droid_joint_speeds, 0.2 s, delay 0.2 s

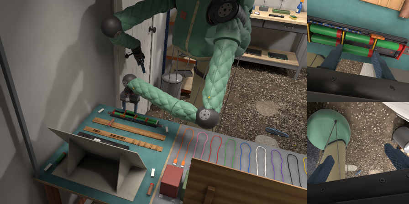R joints 83 -17 146 139 -50 -50 -121, 226 -394 86, -29 0 -96, -18 -98 6, 110. L joints 37 31 -73 112 43 -93 112, 546 18 52, 0 0 -100, 63 -78 0, 64. Torso joints 917. Base. Camera 1153 1152 1004, -47 -68 -57, -84 53 6

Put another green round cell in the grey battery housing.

[0.00, 0.00, 0.00, 0.00, 0.00, 0.00, 0.00, 0.00, -0.02, -0.01, -0.01, -0.05, -0.03, 0.04, -0.02, 0.51, 0.000, 0.000, 0.000, 0.00]
